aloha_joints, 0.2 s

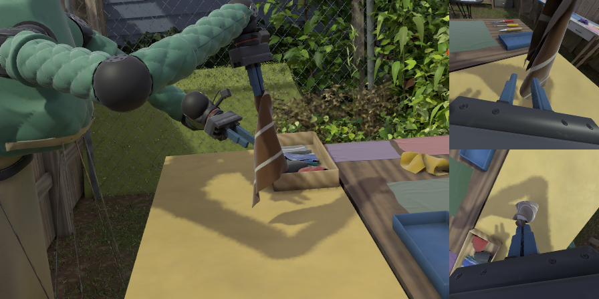R joints 83 52 -74 117 77 -105 106, 718 -255 386, 16 -16 -97, -70 -72 0, 2. L joints 48 20 -73 119 5 -66 54, 679 -194 232, 73 -53 -44, -59 -81 0, 28. Torso joints 783. Base. Camera 710 -1861 679, -6 96 -27, 100 4 -8
[0.838, 0.354, -1.266, 2.085, 0.079, -1.159, 0.943, 0.25, 1.445, 0.906, -1.291, 2.050, 1.349, -1.836, 1.853, 0.02, 0.783, 0.000, 0.000, 0.000]

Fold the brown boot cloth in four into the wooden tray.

[0.839, 0.353, -1.266, 2.084, 0.079, -1.159, 0.943, 0.25, 1.446, 0.905, -1.290, 2.049, 1.350, -1.837, 1.849, 0.01, 0.784, 0.000, 0.000, 0.000]
